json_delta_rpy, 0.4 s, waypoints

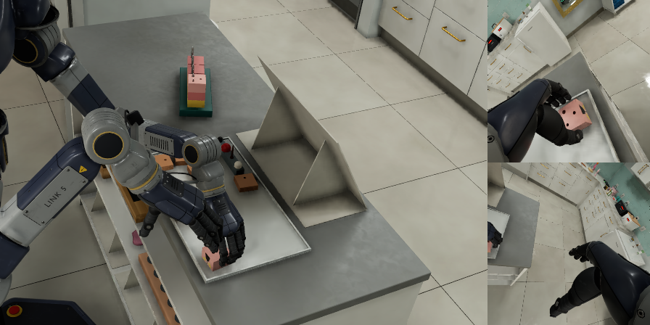R 468 -364 361, 0 0 -100, 100 0 0, 96, tips 15 -12 123, 21 106 124, 4 106 125, -13 107 122, -28 104 102. L 541 -98 46, 0 0 -100, -54 84 0, 62, tips 15 -8 124, 21 -85 126, 4 -85 125, -13 -85 122, -27 -86 110. Base. Camera 505 -1142 1151, 6 78 -63, 100 0 9

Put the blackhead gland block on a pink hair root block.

{"right": {"position": {"x": -0.2, "y": 0.1, "z": 0.1}}, "left": {"position": {"x": -0.2, "y": -0.1, "z": -11.9}, "rotation": {"roll": 0.0, "pitch": 0.1, "yaw": 0.0}, "grip": 0.34, "thumb": {"thumb_x": 1.5, "thumb_y": -29.5, "thumb_z": -4.9}, "index": {"index_x": 0.0, "index_y": 16.8, "index_z": -1.9}, "middle": {"middle_x": 0.0, "middle_y": 11.2, "middle_z": -1.4}, "ring": {"ring_x": 1.0, "ring_y": 10.3, "ring_z": -0.9}, "little": {"little_x": -0.2, "little_y": 7.8, "little_z": -0.3}}, "base": {"forward": -0.2, "left": 0.0, "turn_left": 0.0}}
